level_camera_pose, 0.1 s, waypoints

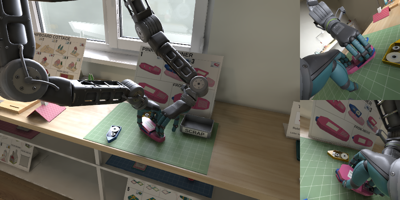R -2 554 806, -6 99 8, 76 -1 65, 45, tips 16 14 125, 22 74 125, 4 73 125, -12 73 122. L 79 563 763, -17 98 -12, 83 21 52, 64, tips 15 -7 125, 21 -86 125, 4 -87 125, -12 -87 122. Base. Camera 593, 1 48 88, 100 -2 0
R500638452494599508576499565045t500500500i500500500m500500500r500500500 L520641441483598488583521552064t500500500i500500500m500500500r500500500 B500500500

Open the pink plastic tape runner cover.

R495632451493599509576499565031t501524496i500487497m500494498r500496499 L519642441486599491583517553046t500484499i500509500m500505500r500504500
